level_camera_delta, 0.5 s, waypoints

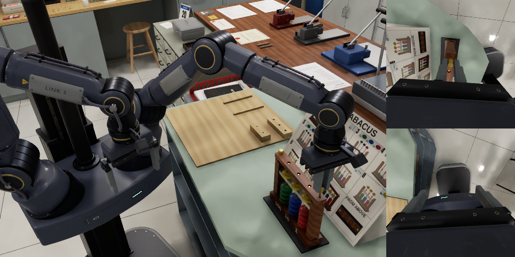R -191 573 643, 0 100 0, -77 0 -63, 110. L 266 641 640, -1 100 0, -95 -1 -32, 14. Base. Camera 1613, -5 57 82, 100 9 0

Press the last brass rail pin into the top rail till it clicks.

R500500500500500500500 L500519500500500500486 B500500500
